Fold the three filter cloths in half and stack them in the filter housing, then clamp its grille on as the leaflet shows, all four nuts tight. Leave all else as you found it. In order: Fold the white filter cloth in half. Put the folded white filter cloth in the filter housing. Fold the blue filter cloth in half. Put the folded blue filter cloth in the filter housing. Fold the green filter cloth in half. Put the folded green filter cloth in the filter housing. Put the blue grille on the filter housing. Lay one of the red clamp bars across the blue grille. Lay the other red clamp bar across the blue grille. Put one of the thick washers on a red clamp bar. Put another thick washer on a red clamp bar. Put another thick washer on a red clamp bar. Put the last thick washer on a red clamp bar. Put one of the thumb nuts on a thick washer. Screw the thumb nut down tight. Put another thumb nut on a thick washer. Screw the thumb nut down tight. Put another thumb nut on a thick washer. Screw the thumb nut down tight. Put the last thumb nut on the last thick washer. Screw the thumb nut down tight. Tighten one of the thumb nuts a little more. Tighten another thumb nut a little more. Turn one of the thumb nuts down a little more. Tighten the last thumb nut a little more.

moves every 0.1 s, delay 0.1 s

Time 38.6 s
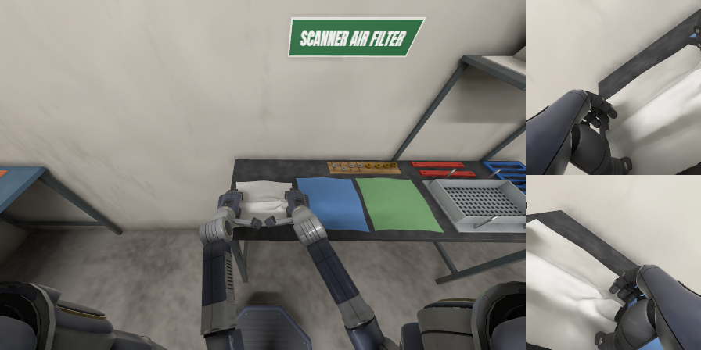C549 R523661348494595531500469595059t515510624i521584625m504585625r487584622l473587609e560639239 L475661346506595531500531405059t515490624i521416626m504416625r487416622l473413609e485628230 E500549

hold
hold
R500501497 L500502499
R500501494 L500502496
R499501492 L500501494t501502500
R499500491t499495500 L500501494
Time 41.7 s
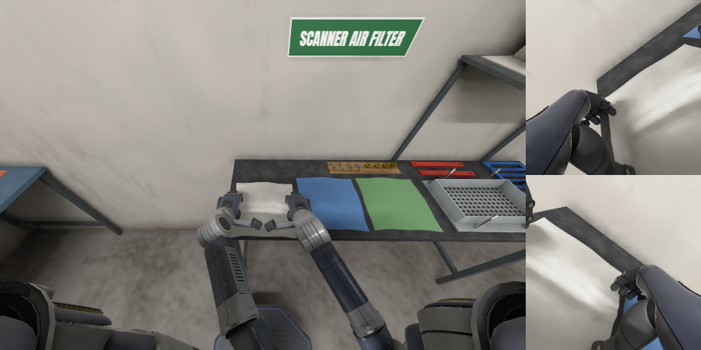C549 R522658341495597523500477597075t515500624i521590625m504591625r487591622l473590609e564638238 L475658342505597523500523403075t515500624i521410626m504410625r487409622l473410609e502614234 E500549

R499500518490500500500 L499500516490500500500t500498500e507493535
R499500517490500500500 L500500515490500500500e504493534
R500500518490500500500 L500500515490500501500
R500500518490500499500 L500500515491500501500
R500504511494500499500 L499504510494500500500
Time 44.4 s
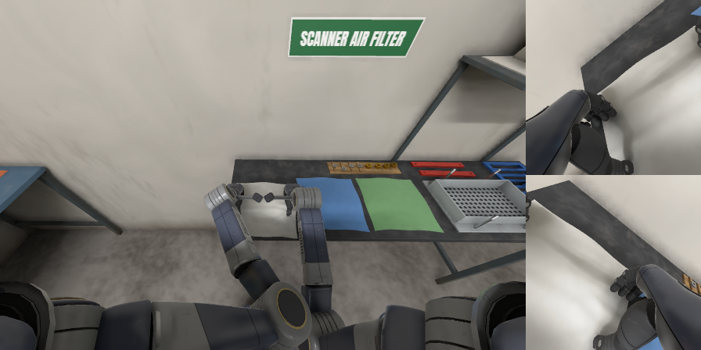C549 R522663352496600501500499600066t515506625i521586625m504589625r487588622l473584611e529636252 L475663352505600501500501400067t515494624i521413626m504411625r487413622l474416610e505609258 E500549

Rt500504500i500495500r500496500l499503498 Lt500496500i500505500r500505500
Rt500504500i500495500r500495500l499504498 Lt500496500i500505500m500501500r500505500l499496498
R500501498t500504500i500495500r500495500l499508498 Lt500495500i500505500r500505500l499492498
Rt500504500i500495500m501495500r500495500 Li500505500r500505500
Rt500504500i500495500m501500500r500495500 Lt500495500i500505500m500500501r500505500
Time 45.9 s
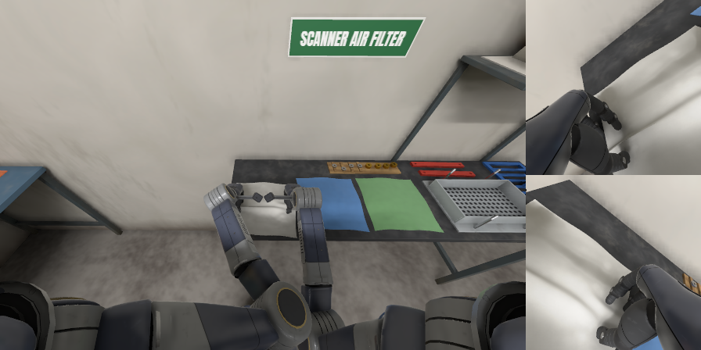C549 R522663352496600500500500600043t515517625i521562625m504589625r487564622l472590609e529636252 L475663352505600501500501400042t515482625i521440626m504410625r488437622l473410609e505609258 E500549

Ri500495500r500495500 Lt500494500i500506500r500506500
Rt500507500i500494500r500495500 L500501499t500494500i500506500r500506500
Rt500507499i500494499r500495500 Lt500493499i500507499r500506500
R500501500t500503499i500494499r500495500 L500502500t500493500i500507499m500501500r500506500
Ri500495500r500495500 Lt500494500r500506500
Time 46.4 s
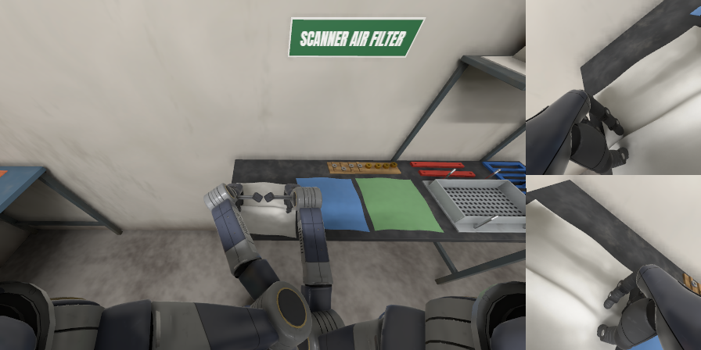C549 R522663352496600500500500600035t515521625i521554625m504589625r488556622l472590609e529636253 L475663352505600501500501400031t515476625i521449626m504410625r488446622l472410609e505609258 E500549

Ri500496500r500495500 Lt500495500r500506499
Ri500495499r500495500 Lt500493499i500501500
Rt500505499i500497499m500498500r500511500 Lt500493499r500502500
Rt501512498i499496498m500496500 Lt500493499
R499501499t501518496i499493497m500494500r500510500 L500501499t500495500
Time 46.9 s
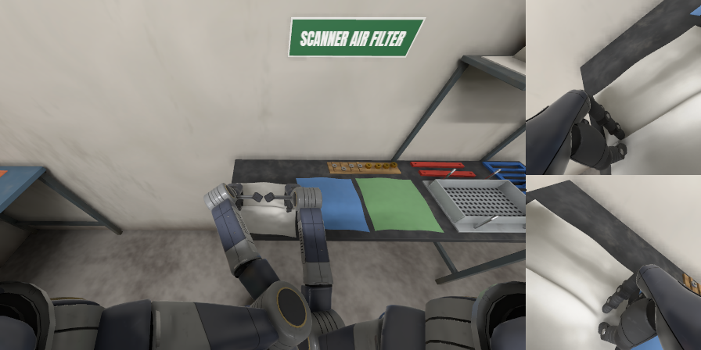C549 R523663352496600500500500600027t515525624i521547624m504588625r487557622l472590609e529636252 L475663352505600500500500400023t515470625i521454624m504410625r488453622l472410609e505609258 E500549

R499502499t501515496i499495497m500493500r500502500 Lt500495500m500499500
Rt501511497i500496498m500493500r500498500 Lt500495500
Rm500493500l500499500 L500502499t500493499
R500500499500500500500t500498502i501504502m500501501r500495500l500495500 L500500499t500493499
Rr500495500 Lt501494498i499500500m500501500r500484500
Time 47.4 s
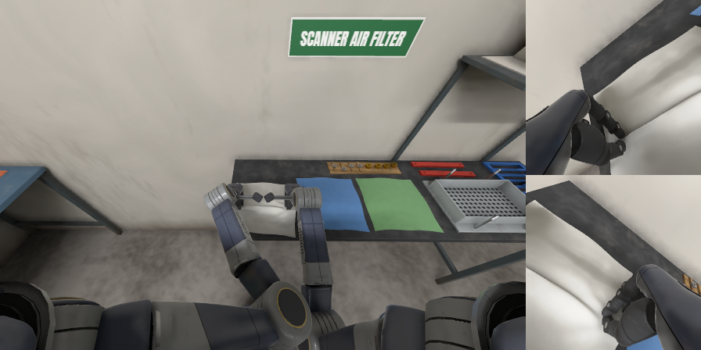C549 R522664353496600501500499600015t515533623i521542622m504584625r488561622l472589609e530636252 L475663352505600500500500400021t515467625i522452625m504409625r488453622l472410609e506609258 E500549

Rt500500501m500502500r500494500l500495500 L500500500t501494498i499502499m500502500
Rt500502501r500494500l500494500
Rt500503500r500494500l500494500 Lr500495500
Rt500504500r500494500l500495500 Lt501492497i499505498m500502500
Rt500505500r500495500l501494500 Lt502486495i499508497m500504500l500501500
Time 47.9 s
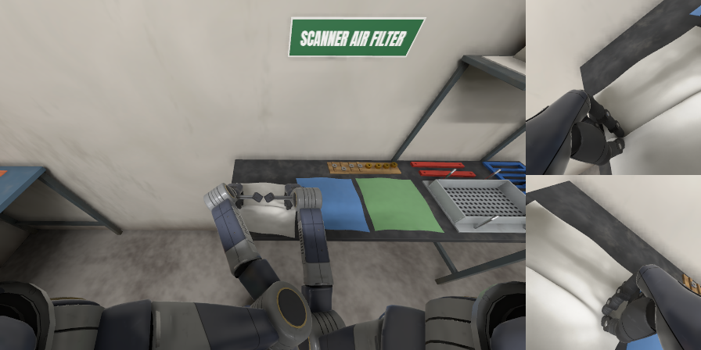C549 R522663352496600501500499600018t515533625i521546624m504586625r487552622l472580609e530636252 L475663352505600500500500400019t515464624i521451625m504410625r488437622l472409609e506609258 E500549

R500500500l501494500 Lt502483494i499510496m500505500
Rt501506499l500495500 Ll500501500
Rt500507499r500499499l500495500 Ll500502501
Rt501487499i501518502m500485500r499527499l500499500 L499499499t502489496i499508497m500502500r500499500
R500499499t501476498i500527501m500491500r500534498l500508500 L499498499t501502499i500493501m500505500r500494500l500503500
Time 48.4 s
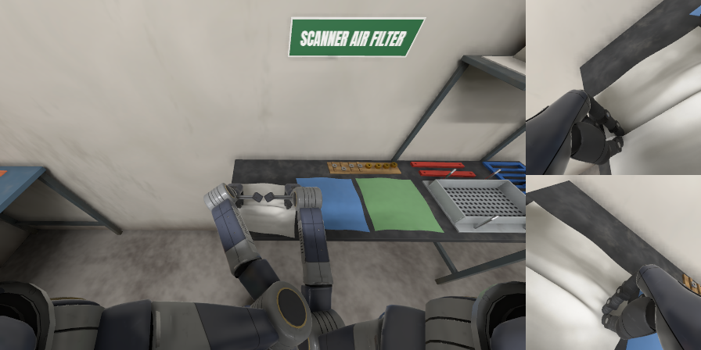C549 R522663352496600500500500600016t515536625i521548625m504586625r487548622l472571609e529636252 L475663352505600500500500400014t514461623i521450626m504414625r488436622l472411609e506609258 E500549

R499498499t501474497i500526500m500494500r501527499l500507500 Lt501517501i500481501m500508500r500490500l500507500
R499497499t500487499i499517499m500499500r501509500l500506500 L500497499t501522501i500477500m500507500r500490500l500507499
R499497499t499500501i499509500r500500501 L500496499r500492500
R500497499 Li500489499
R500496500t500504501i500503500r500499500 L500497500
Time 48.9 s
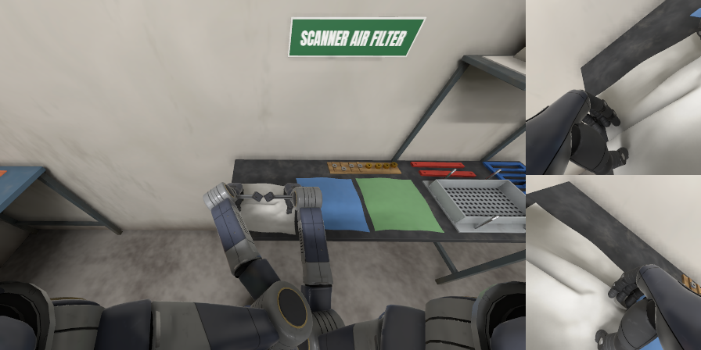C549 R522663352496600501500499600049t515512624i521576625m504577625r487579622l472579609e529636252 L475662352505600500500500400040t515480624i521428626m504422625r488425622l472420609e506609258 E500549

R500495501498500500500 L499496501498500500500
R500494501497500500500 L499495501497500500500
R500494501496500501500t500501500m499500500 L499495502497500500500
R501494501496500501500i500500499 L499494501497500500500
R501494500497500500500i500499500 L500494501497500500500
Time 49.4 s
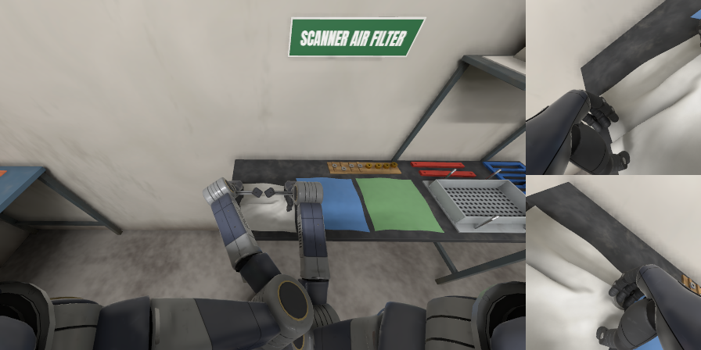C549 R523660353495600496500504600046t515516625i521579625m504577625r487578622l472579609e526634256 L475660353505600496500496400045t515483624i521423625m504423625r488423622l472420609e506607261 E500549

R500495500498500500500 L500496501
Ri500499501m501500500
Ri500499500
hold
hold
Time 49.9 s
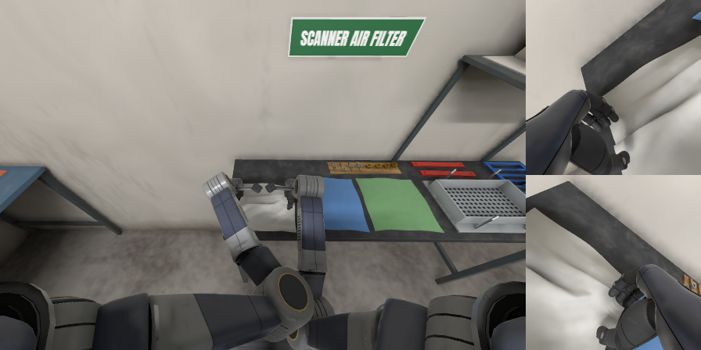C549 R523659353495600493500507600045t515517624i521577625m504577625r487578622l472579609e524633258 L475659353505600494500494400045t515483624i521423625m504423625r488423622l472420609e507605263 E500549

hold
hold
L500500499
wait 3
R500499506498500500500 L500499506497500500500
R500499513496500500500 L500498513495500500500
R500498517495501500500 L500497517495500500500
R500497517495500500500 L500497517496499500500
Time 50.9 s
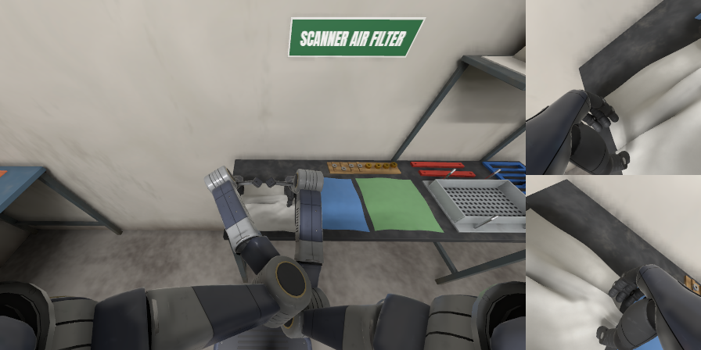C549 R523659357495599489500511599045t515517624i521577625m504577625r487578622l472579609e521631263 L475658357505599489500489401045t515483624i521423625m504423625r488423622l472420609e506604268 E500549

R500497515496500500500 L500497516496500500500
R500498513497500500500 L500498513496500500500e489501519
R500501508498500499500 L500501507e490506511
R500506502 L499506501499500500500
R500508499 L500508499
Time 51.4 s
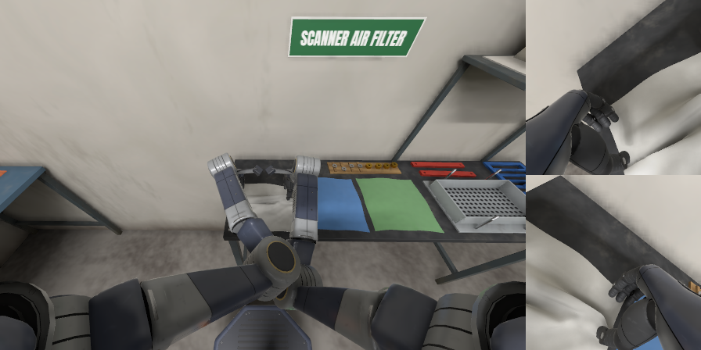C549 R523659363495598482500518598045t515517624i521577625m504577625r487578622l472579609e518625273 L475659363505598482500482402045t515483624i521423625m504423625r488423622l472420609e502603276 E500549

R500508498 L500508499
R500505499 L500505499
hold
hold
hold
hold
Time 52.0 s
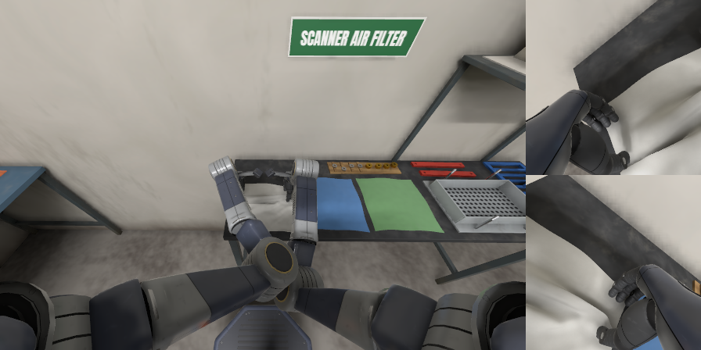C549 R523661364495598483500518598045t515517624i521577625m504577625r487578622l472579609e518626272 L475661363505598482500482402045t515483624i521423625m504423625r488423622l472420609e501604276 E500549

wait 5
R500500499 L500500499
R500501499 L500501499
L499502499
L499502499
L500502499
R500500498
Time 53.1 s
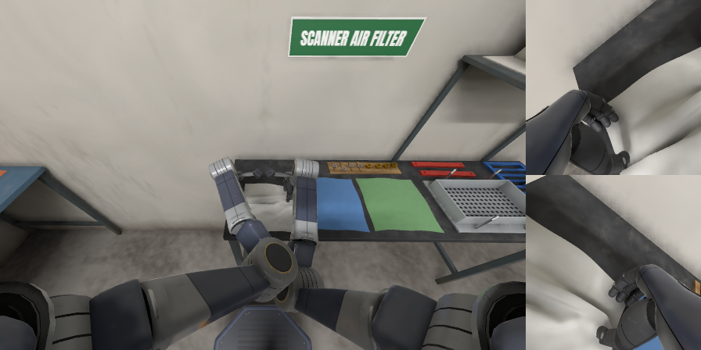C549 R523662364495598483500518598045t515517624i521577625m504577625r487578622l472579609e518626272 L475662364505598482500482402045t515483624i521423625m504423625r488423622l472420609e501604276 E500549

hold
hold
hold
R499500501 L500501500m500499501
R499500505m499500500 L500501503
R500500507 L500501505i499499500
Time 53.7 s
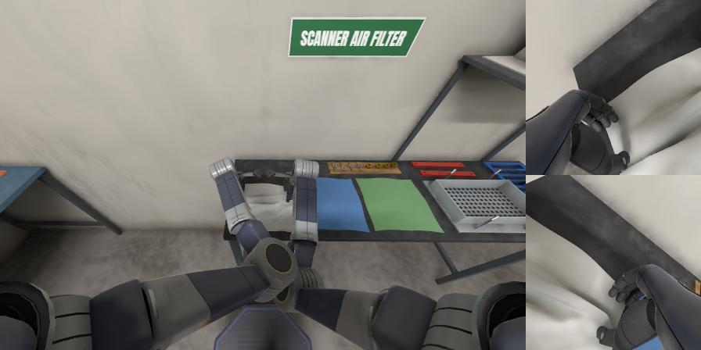C549 R523662364495598483500517598045t515517624i521577625m504576625r487578622l472579609e518626273 L475662364505598482500482402044t515483624i521424625m504424625r488423622l472420609e501604277 E500549

R500500508 L500501506
R500500508 L500501506
R500501507m500502500 L499501506i500497500m500495501
R500501507 L499501506i501496501m499495502
R500501508m501503501 L500501507m499494502
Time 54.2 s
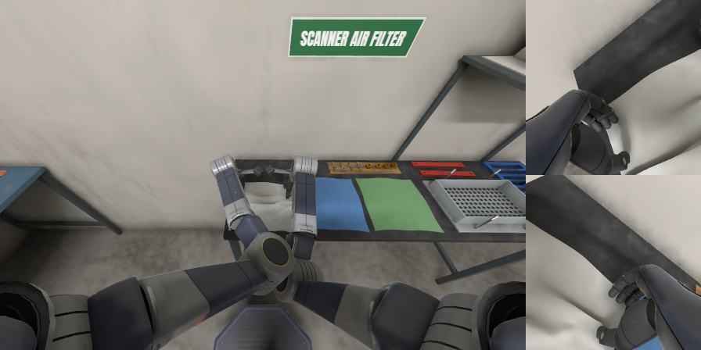C549 R523662369495598482500518598043t515517624i521576625m504575625r487578622l472579609e518624277 L475662368505598482500482402043t515483624i520425625m504426625r488423622l472420609e499604280 E500549

R500501508i500502501 L500501507i501496501m499493502
R500501508m501504501 L500501507i500496500
R500501508m500505501 L500502507i500495500m500493501
R500501508i500504500 L500502507m500493501
R500501506 L499501505
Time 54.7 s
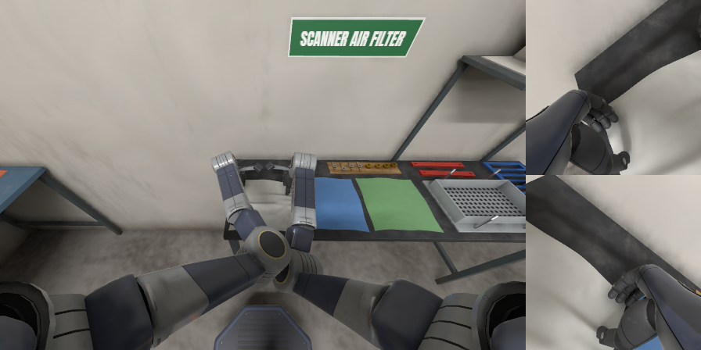C549 R523662373495598483500517598043t515517624i521574625m505575625r487578622l472579609e518622281 L475662371505598482500482402044t515483624i521424625m504426625r488423622l472420609e498603283 E500549

Ri501505500m500505501 Lm500492501
Lm500492502
R500501500m499505502
Rm499505502
R500499500i500503501 L500499500
R500494500 L500494500
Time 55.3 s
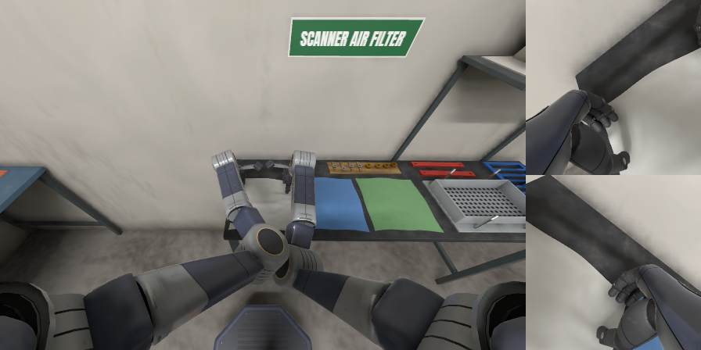C549 R523662375495598483500517599045t515517624i521578625m504576625r487578622l472579609e518621282 L475662372505598482500482402046t515483624i521422625m504423625r488423622l472420609e498603284 E500549

R500492495 L500492497501500500500i500501500
R500494487502500501500i500498500m500501500 L501494492502500500500i500503500m500499500
R500497481503500501500i500497499m500497499 L501498486502500500500m500505499
R501498479503500500500 L500499485503500500500m500506499
R501500480503500500500m500497499 L500499486503500500500
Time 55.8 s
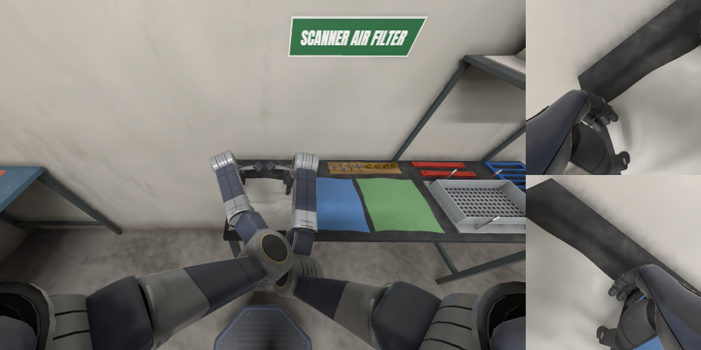C550 R523660370494599485500515599047t515517624i521578626m504580626r487578622l472580609e518623276 L475660369505599484500484401048t515484624i521422626m504419626r488423622l472420609e500603279 E500549

R500501481503500500500 L500500487503500500500m500502499
R500500482502500500500 L500501488503500500500
R500499482502500500500 L500500487503500500500e505503487
R501501485502500500500 L500501489
R500504492 L500503494501500500500
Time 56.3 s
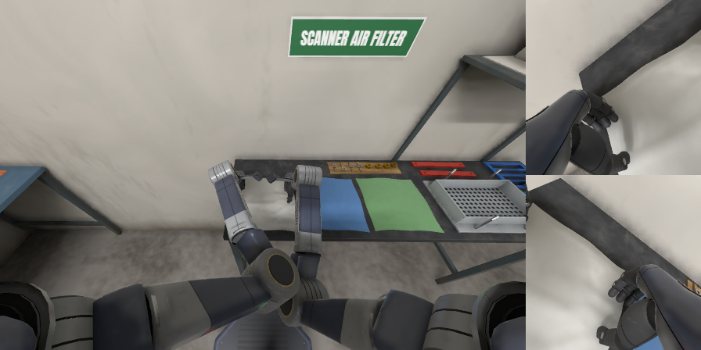C549 R523660360495599490500510600045t515517624i521577625m504577625r487578622l472580609e521630266 L475660363505599490500490400045t515484624i521423626m504423625r488423622l472420609e502607271 E500549

R500506498 L500506498
R499507500 L500507500
R500505499 L500505500
hold
hold
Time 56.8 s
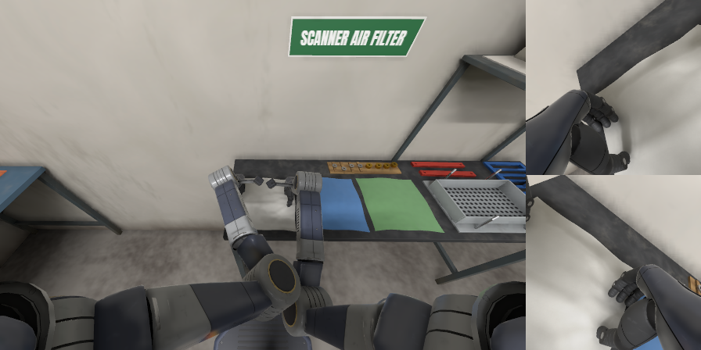C549 R524663359495599491500509600045t515517624i521577625m504577625r487578622l472580609e523632263 L476663362505600491500491400045t515484624i521423625m504424625r488423622l472420609e502608269 E500549

Lm500499501
Rm501499500
R500501499
L499501499
R499501499
L500502499
R499502499
Lm500498501
R499501499m500500501
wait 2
R499501498 Lm500497501
R499501496m500500501 L499501496
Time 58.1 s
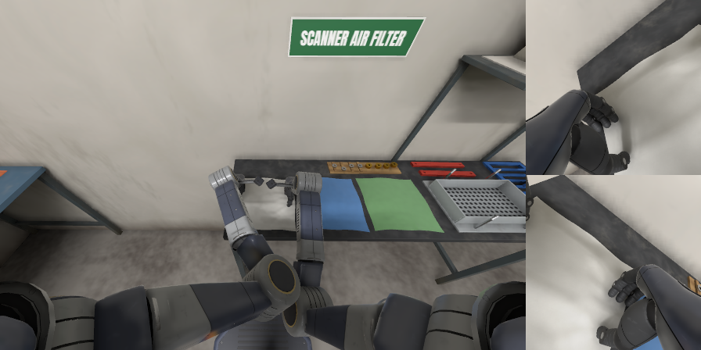C549 R524663359495600492500508600045t515517624i521577625m504577625r487578622l472580609e523632263 L475663362505600492500492400045t515484624i521423625m504424625r488423622l472420609e502608270 E500549

R499502493 L499501493
R499502491 L500502491
R499502490 L500502490
R499503490m500495500 L499502490m500503501
R500503490m500494499 L499503490m500506500
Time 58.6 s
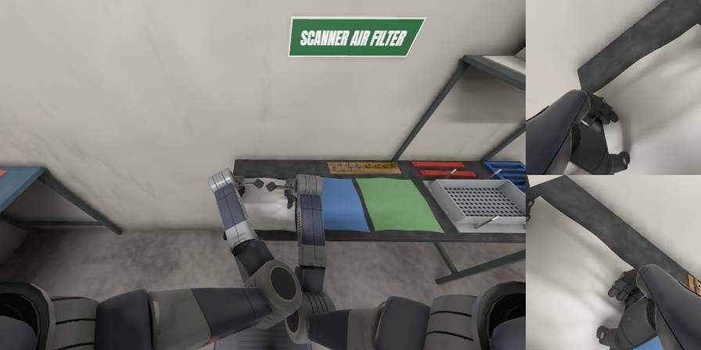C549 R523662356495600493500507600047t515517624i521577625m504581626r487578622l472580609e525633260 L476662359505600493500493400049t515484624i521423625m504417626r488423622l472420609e502609266 E500549

R500502490 L499503490m500507500
R500502490m500493499 L499503490m500509499
R500501491 L500503490m500510499
R499501491m499495500 L500502490m500510499
R499501491 L499502490m500508499
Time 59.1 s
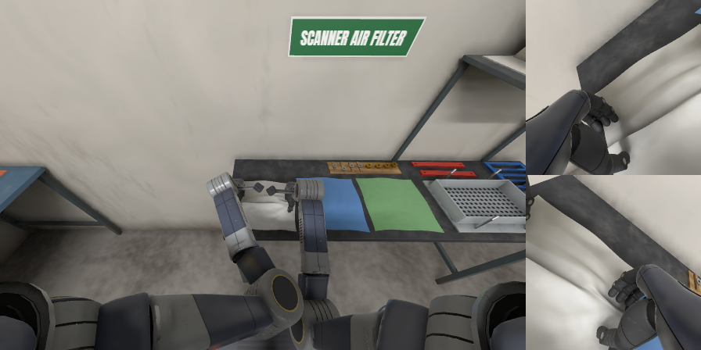C549 R524663352495600492500508600044t515517624i521577625m504576625r487578622l472580609e527635257 L476663355505600492500492400045t515484624i521423625m504423626r488423622l472420609e503610263 E500549

R499501491m500497500 L499501491
R500502494m500498500 L500501494
L500501497m500502500
Rm500499500 Lm500501500
Lm500499500
Rm501500500
R500502497501500500500 L500501498501500500500m500498500
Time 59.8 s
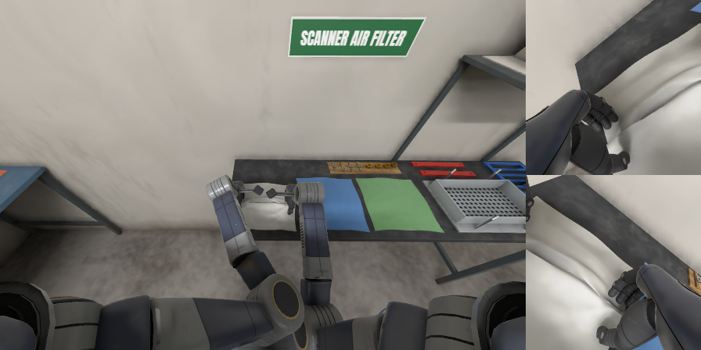C549 R524663350495600492500508600044t515517624i521577625m504575625r487578622l472580609e529635255 L475663353505600492500492400044t515484624i521423625m504426625r488423622l472420609e503611261 E500549

R500502497503500500500 L500501498503500500500
R499502498503500499500 L500501498504500500500i500501500m500497501
R499501498503500499500 L500500499504500500500
R499501498504500499500m500501500 L499500499504500501500m500497501
R499501498504500500500 L499500499504500501500m500497501
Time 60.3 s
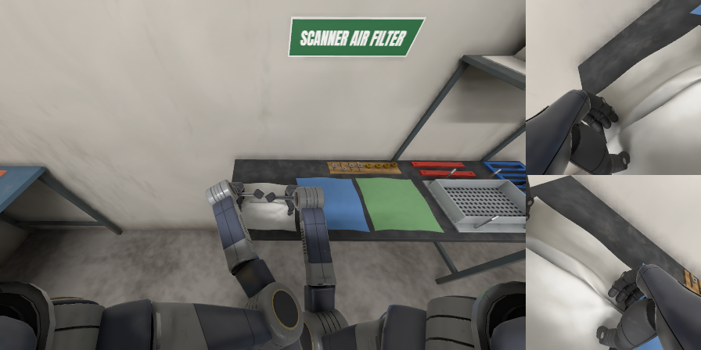C549 R524663350496600499500501600044t515517624i521577625m504576625r487578622l472580609e533637251 L475663353504600498500498400044t515484624i521423626m504425625r488423622l472420609e502613257 E500549

R499501499502500500500 Lm499497501
R499500499 L500500499501500500500m499497500
hold
Lm500498500
hold
Rm500501501
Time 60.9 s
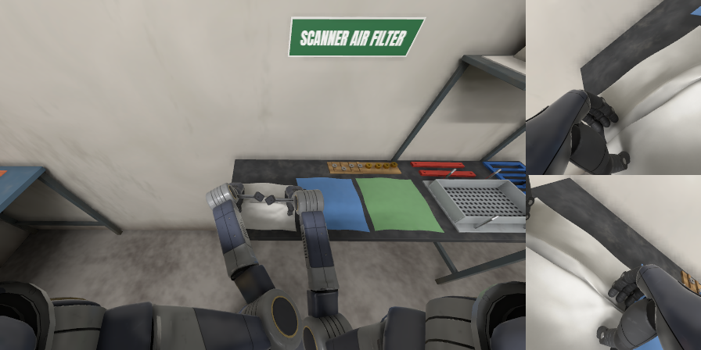C549 R523663350496600500500500600044t515517624i521577625m504576625r487578622l472580609e534637250 L475663353504600501500501400046t515484624i521423626m504422625r488423622l472420609e502614256 E500549

Lm501499500
L500501499
Rm499502501 Lm501500500
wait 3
Rm501502500 Lm500501501
R500501499 L500500499
hold
Rm500503501 L500500499
Lm500501500
hold
hold
Rt500505500i500496500m500496500r500495500l500495500 Lt500495500i500505500m500506500r500505500l500506500
L500499499
R500500499t500505500i500496500m500495500r500495500l500495500 Li500505500r500505500l500506500
